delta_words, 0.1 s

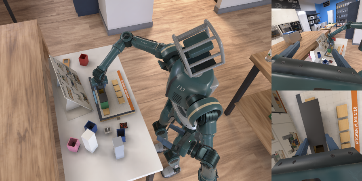R -235 1297 1003, -8 97 24, 95 0 32, 56. L 152 904 450, -80 7 60, 57 43 71, 110. Base. Camera 1411, 2 80 60, 100 -2 0

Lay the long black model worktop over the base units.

R down 4 tipaway 0 close 10 L right 0 B500500500
